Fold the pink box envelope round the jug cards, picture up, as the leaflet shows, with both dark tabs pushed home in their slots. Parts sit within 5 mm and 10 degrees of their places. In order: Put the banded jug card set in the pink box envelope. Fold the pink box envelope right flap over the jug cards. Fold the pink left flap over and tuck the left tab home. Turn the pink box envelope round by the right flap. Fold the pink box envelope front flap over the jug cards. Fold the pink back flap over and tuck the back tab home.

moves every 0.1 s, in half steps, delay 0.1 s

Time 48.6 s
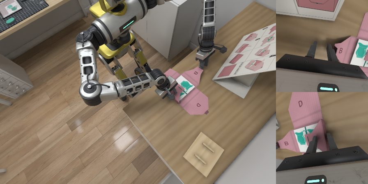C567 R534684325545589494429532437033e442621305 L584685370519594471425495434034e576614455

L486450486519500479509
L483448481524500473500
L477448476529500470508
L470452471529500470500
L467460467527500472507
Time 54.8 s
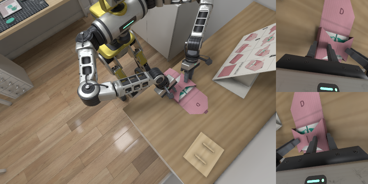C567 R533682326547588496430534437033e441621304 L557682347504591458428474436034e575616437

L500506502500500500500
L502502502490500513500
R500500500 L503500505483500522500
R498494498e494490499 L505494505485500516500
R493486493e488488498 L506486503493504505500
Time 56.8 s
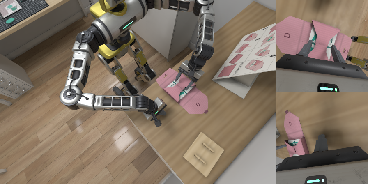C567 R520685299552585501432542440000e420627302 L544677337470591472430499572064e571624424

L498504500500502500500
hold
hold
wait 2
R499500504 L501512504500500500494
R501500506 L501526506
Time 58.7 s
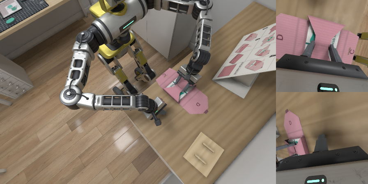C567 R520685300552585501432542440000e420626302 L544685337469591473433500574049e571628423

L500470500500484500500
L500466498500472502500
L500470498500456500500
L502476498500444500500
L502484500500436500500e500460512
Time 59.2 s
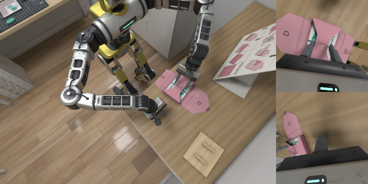C567 R520685300552585501432542440000e420626302 L544677337478591466416500555050e572623425

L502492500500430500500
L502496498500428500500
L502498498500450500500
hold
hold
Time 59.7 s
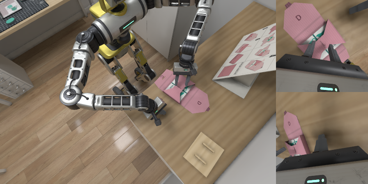C567 R520685300552585501432542440000e420627302 L545676337498591459400500505045e571614426

L500500500500504500512
L498504500500526500500
L496510497500550500518
L496512497500562500500
L494512499500562502500
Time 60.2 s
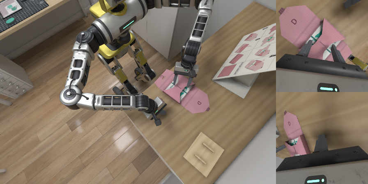C567 R520685300552585501432542440000e420627302 L544677337489591461404500529064e571616426

L494512499500560502500
L496514499500554500497
L498516500500534500500
L500520500500512500496
L500522500
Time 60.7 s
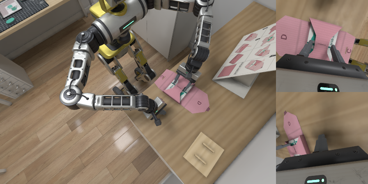C567 R520685300552585501432542440000e420627302 L543681336473591470425499566057e571624424

L500522498500500498496
L500516500
L500510500500500500494
hold
L500502500500498500495
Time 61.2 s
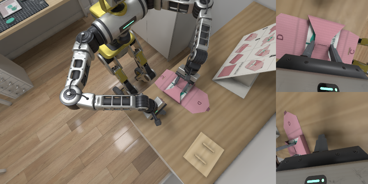C567 R520685300552585501432542440000e420627302 L543685336473591470425500566049e571626423

hold
L500500500500500500500
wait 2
L500494500
L500484500500498500500
L500474500500488500500
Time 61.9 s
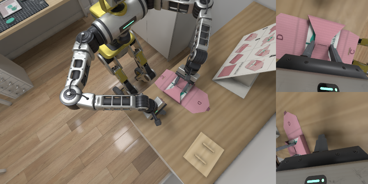C567 R520685300552585501432542440000e420627302 L543684336473591470425500566049e571626424

L500470500500474500500
L500470500500460500500
L502472498500448500500e500458512
L502480498500440500500
L502488498500434500500
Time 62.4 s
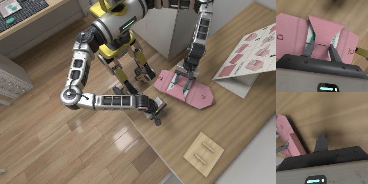C567 R520685300552585501432542440000e420627302 L543677336483591463409500542049e571619426

L502494500500430500500
L502498500500430500500
L502500500500432500500
L502500500500434500500
R504504503 L502500500500436500500
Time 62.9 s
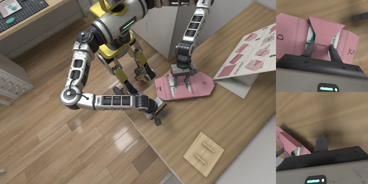C567 R520685300552585501432542440000e420627302 L544676336507591460402500482049e568611423

R509506505 L502500500500442500500
R516506513 L502500502500450502500
R521504519 L502500502500462502500
R525502524 L502502500500476500500
R523502522 L500506500500486500500
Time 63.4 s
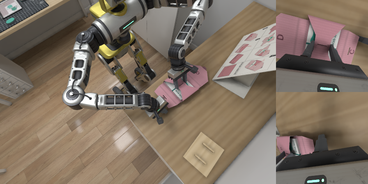C567 R523686302552585501432542440000e423627302 L544676336525591468421500438049e564608416

R514500512 L500516500
R507500507 L500524500500498500500e497504493
L500528500
L498526500
R500498502 L498524500
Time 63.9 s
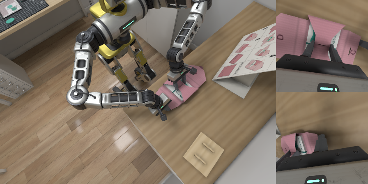C567 R526687305552585501432542440000e427627302 L545680336527591469425500433049e563609414

R502494502 L500516500
R504484503503500496500
R509476507505500493500 L500504502
R513472510507500491500
R514476512507500491500
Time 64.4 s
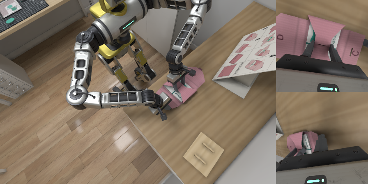C567 R527684306554584502433545440000e426627302 L545684336527591469425500433049e563611413

R504494503503500496500 L500500500
R493514493497500504500 L500500500502500500515
R484528485493500509500
R482532485493500509500 L500496500500500500500
R487522490495500505500 L500478500
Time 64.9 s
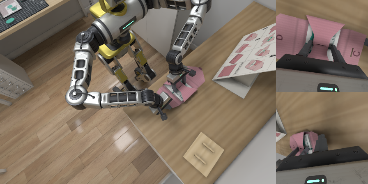C567 R527684306555584503434545441000e426627302 L545684336527592470426500433064e563611413

R495508495 L504458503500498500500
L516452515499486504500
L530458527501470508495
R500500500 L541470539502456514500
L546478543502446516495
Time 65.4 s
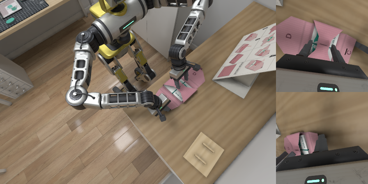C567 R526687305553585501433543440000e426628302 L548675339527592473433498426059e564607417

L550488546502442516500
L550494546502442516495
L549498548501442518500e516498539
L549502548501442518495
L550504546502442516500
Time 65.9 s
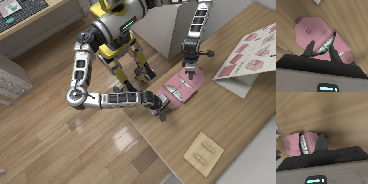C567 R526687305553585501433543440000e426628302 L560672351522597487479492403049e569607427

L550508546502442516495
L550510546502442516500
L547514548502442516495
L546520545501442518500
L544526541502444516500
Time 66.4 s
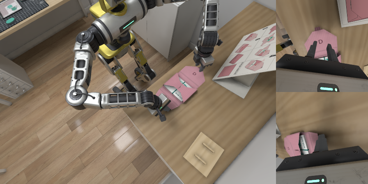C567 R526687305553585501433543440000e426628302 L574674364511599497534494406034e573609436

L536528532502452514500
L523526522500464510500
L512516512499480504500
hold
L500500500500500500500
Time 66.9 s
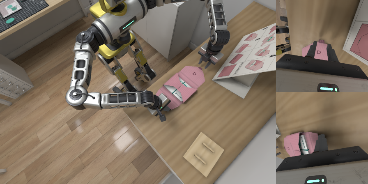C567 R526687305553585501433543440000e426628302 L582680371500600500567500426034e575614442

hold
L498502498
R502500502 L500514500
R504500503 L501526504
R504500503500498500500 L501534504
L500532502
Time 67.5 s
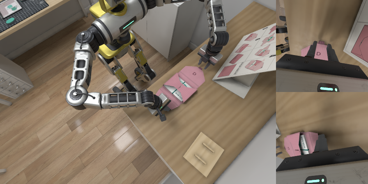C567 R526687305553585501433543440000e426628302 L582683371500600500567500426034e575615442

L500528500
L500520500500500500496
L500512500
L500504500500500500495
hold
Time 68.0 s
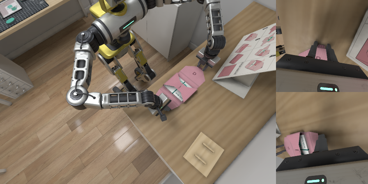C567 R526687305553585501433543439000e426628302 L582689372500600500567500426030e576618442

L500504500500500500495
hold
R502500500
R504492503498500502500
R509482507497500504500
R518466517495500507500 L500502500505500493500
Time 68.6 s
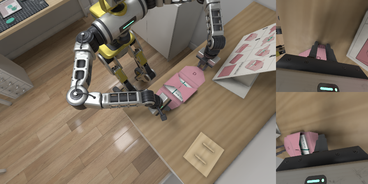C567 R526686305552585500433541439000e427627302 L582689372500600500567500426026e576618442

R527454524493500509500e542462506 L500500500512500486500e492480472
R537450536490500511500 L498498498519500479500
R544458541488500512500 L498498498524500473500
R548468544488500512500 L498496498529502470500
R546480541490500511510 L498496498529502470500
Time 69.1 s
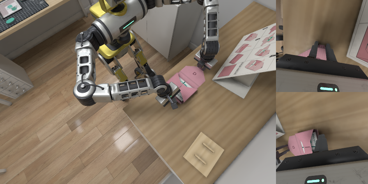C567 R535674313544590493429530436000e438619304 L582688372517597516567500426026e573614434

R537496536495500505508 L498496498527500470500
R528510527500500498514 L498496498527500470500
R516522515505500493500 L498496498529500470505
R509530507509498491509 L496494497529500470500
R502530502512498488500 L496494497527500470500
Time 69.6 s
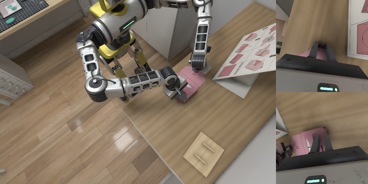C567 R542676320543590492429528436024e449617307 L582687372543581539567500426026e566613417

R500528500515500484500 L497496495524502473500
R498522498527500472500 L496498497517502482500
R499518496536500463500 L498500500507500493500
R499514494
R501510496503500496497
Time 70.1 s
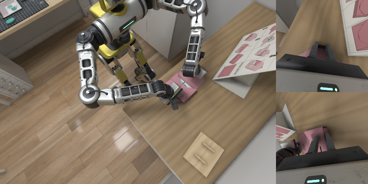C567 R542681319562577510439557445025e439628304 L581686371555567550567500426026e559615406

R502504498488500510497
R502504500485500516500e529474506 Le500500500
R502504500490500513500
hold
hold
